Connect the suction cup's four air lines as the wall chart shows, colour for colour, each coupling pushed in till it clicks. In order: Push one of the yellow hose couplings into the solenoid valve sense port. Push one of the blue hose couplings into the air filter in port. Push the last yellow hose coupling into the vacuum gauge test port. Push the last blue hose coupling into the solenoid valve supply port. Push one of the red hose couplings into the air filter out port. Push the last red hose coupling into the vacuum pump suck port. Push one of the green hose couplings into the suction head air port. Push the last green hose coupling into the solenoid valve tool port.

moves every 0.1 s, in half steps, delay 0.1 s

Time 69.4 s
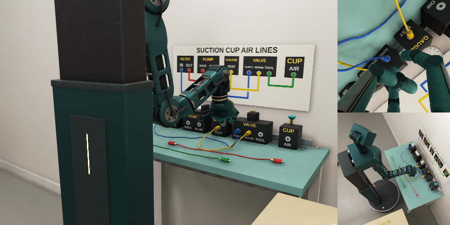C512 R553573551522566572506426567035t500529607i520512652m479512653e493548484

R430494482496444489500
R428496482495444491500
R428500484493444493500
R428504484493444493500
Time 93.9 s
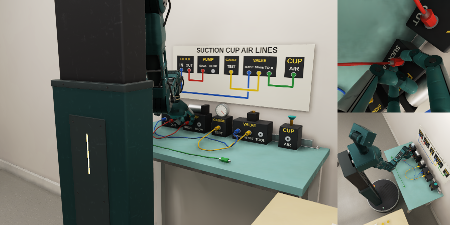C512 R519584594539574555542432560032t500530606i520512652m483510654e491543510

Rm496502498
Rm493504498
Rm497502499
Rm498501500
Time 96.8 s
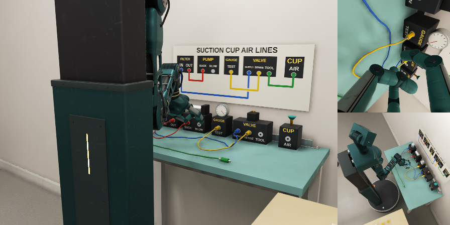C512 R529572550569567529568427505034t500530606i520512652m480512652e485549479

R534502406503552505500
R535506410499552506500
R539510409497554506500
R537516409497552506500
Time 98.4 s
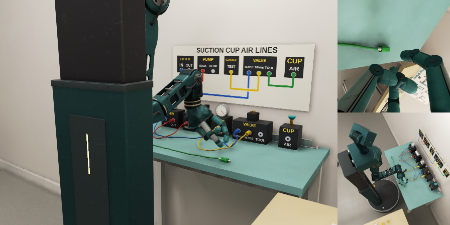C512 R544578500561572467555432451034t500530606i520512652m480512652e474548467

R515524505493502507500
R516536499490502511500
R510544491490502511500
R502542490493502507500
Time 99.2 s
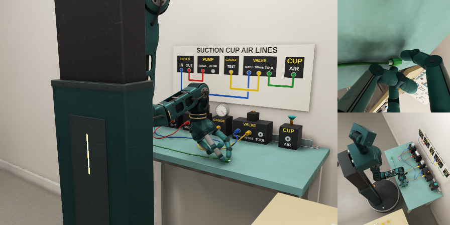C512 R545591498554574460559432456034t500530606i520512652m480512652e477548470

hold
R500500500
hold
R500500500i491495500m509495500
Ri483490491m517490491
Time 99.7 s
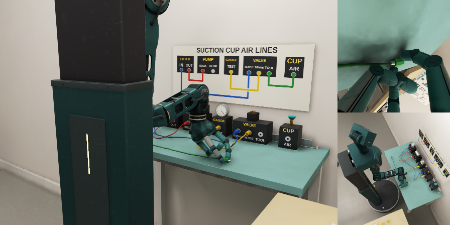C512 R545592498554574460560433456032t500530606i519511652m481511653e476548470

Ri483490490m517490490
Ri483490489m517490489
Ri483490489m517490489
hold
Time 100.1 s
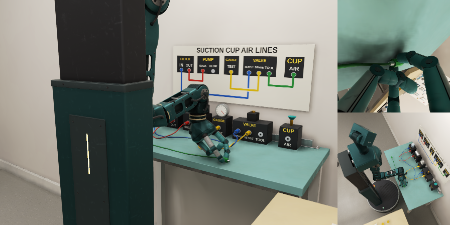C512 R545592498554574460560433456023t500530607i513508650m487507650e476548470

hold
Rt500500499
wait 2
R500480500502500498500
R502458500503498496500
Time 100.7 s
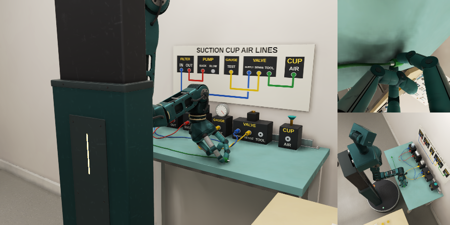C512 R545590498554574460559433456023t500530606i513508650m487507650e476548470

R513444504506488491500
R531440509508476487500
R546448514506464487500
R560460518502454488500
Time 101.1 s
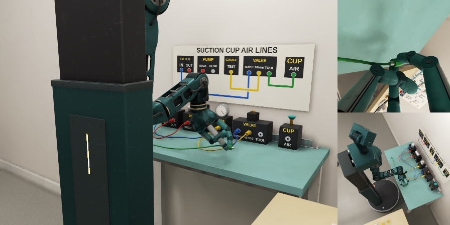C512 R551579500565571474561430462023t500529606i513508650m487507650e476548471

R565474521498450488500
R567482521494450489500
R567486521491448490500
R568488519491448494500
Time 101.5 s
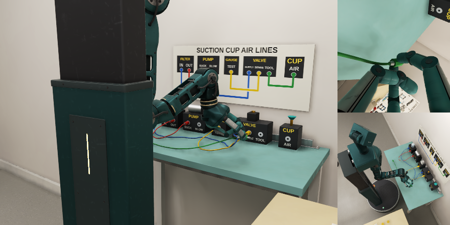C512 R564574505575566495565426485023t500530605i513508650m487507650e479549474

R569490522490448496500
R569492522490446496500
R569496522490446496500
R569498522490448496500
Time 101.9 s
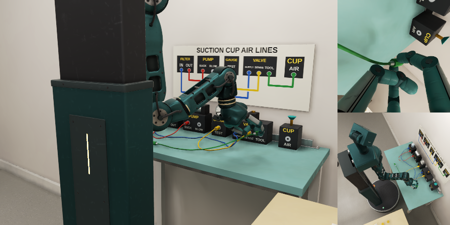C512 R581572511573565523562424519023t500530605i513508650m487507650e493549480

R569498522490448500500
R569500522489450504500
R564502521491452507500
R558502518493456507500
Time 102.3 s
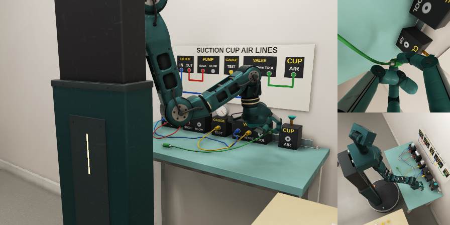C512 R593573515561568541553426543023t500529606i513508650m487507650e506546483

R548502514494464509500
R540500513496472510500
R531500509496478510500
R521500506497484508500
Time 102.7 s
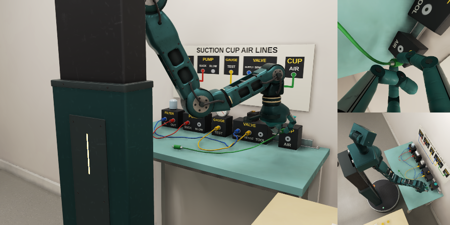C512 R603573519544573553545431557023t500530605i513508650m487507650e522540485

R510500504
hold
R500500500500500500500
R500500500
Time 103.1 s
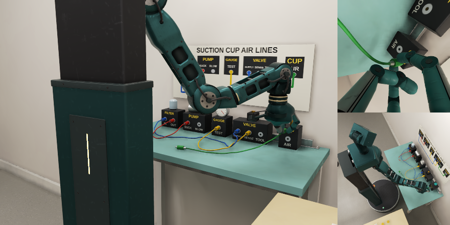C512 R605573519539574554543433561023t500529606i513508650m487507650e528537486

hold
hold
hold
R500510502
R500522502500498500500
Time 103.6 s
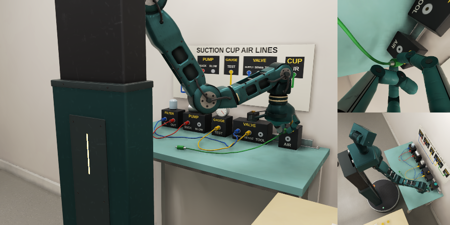C512 R605574520539574554543433560023t500530605i513508650m487507650e528537486

R502532502502496498500
R504536503502496498500
R503534505502496498500
R505528507
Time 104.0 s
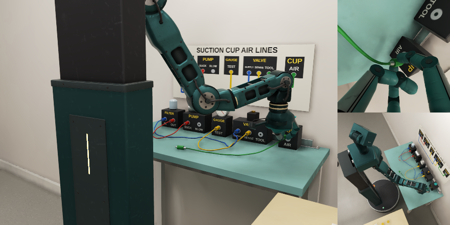C512 R605581520538573556541432561023t500530606i513508650m487507650e527538486

R507520509500498500500
R510510514
R515502521
R518500525
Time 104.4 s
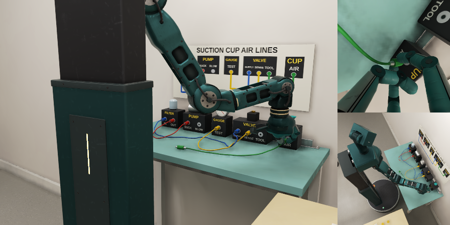C512 R607584523538573557540432561023t500530606i513508650m487507650e529536487

R520500528
R520500528
R518498525
R518498525t500500501
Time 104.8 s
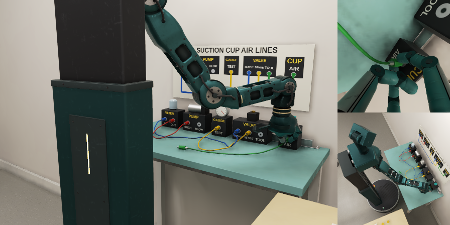C512 R610584527537574556541433561023t500530605i513507649m488507649e533533490

R517498523
R513500518
R503498507
R496498499t500500498
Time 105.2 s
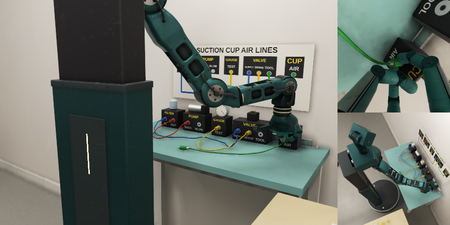C512 R611584528537574556541432561023t500530607i513508649m488507649e533533490

R496500497
hold
hold
hold
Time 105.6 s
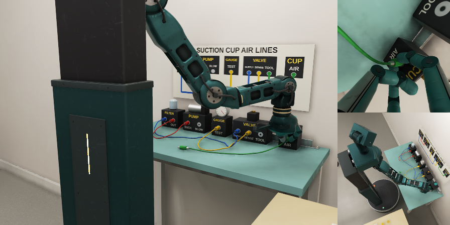C512 R611584528538573557540432561023t500530604i513508650m487507649e532534490

Rt500500501i508505498m492505498
Rt500500502
Ri508505498m492505498
Ri508505501m491505501
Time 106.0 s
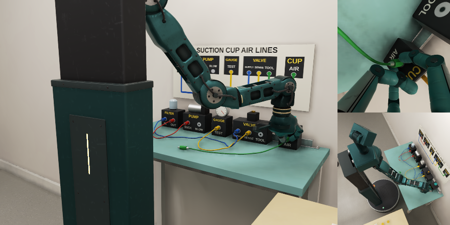C512 R610584528538573557540432561034t500530606i520511647m481511647e532534490

Ri502501503m497502503
Ri498499503m501499503
Ri497498503m503498503
Ri498499502m502499502
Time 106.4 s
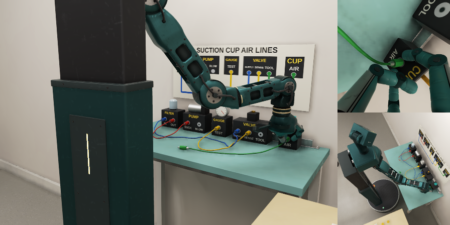C512 R610584528538573557540432561036t500530606i521512651m478513651e532534490

Rm501499502
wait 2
Rm501499500
R498496500
R493480493500498500500
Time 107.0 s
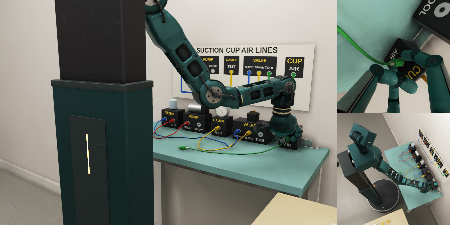C512 R610584528538573557540432561035t500530606i521512652m480512652e532534489

R484464487500494500500m499500500
R460456485500482500500
R437458490500468498500
R424470494501456494500
